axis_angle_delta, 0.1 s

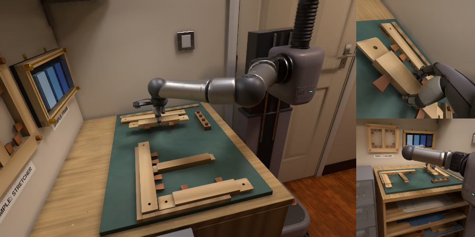R 3 -584 58, 0 0 -100, -100 6 0, 35, tips 13 15 105, 20 62 105, 6 63 105, -8 35 48. Base. Camera 749 -624 449, -87 14 -46, 20 98 -8

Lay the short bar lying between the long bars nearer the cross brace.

position: 4.0 2.5 2.3; rotation: 0.05 -0.01 1.00 1.0; gripper: 2.0; thumb: 0.1 1.8 -0.3; index: -0.1 -0.9 -0.2; middle: 0.0 -0.8 -0.2; ring: 0.0 0.0 0.0
base: 0.0 0.0 0.0
